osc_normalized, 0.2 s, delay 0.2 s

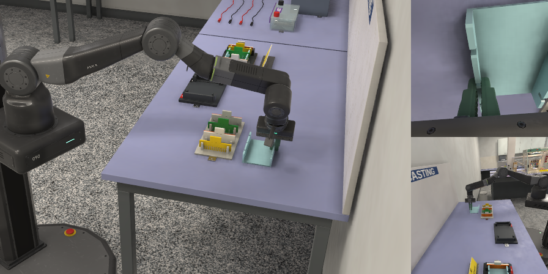R 677 462 24, -18 38 -91, -91 -42 0, 5. Base. Camera 1400 -850 945, -52 68 -52, 78 62 4

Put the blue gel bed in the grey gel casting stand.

[0.001, -0.001, 0.051, 0.000, 0.000, 0.000, 1.00, 0.000, 0.000, 0.000]
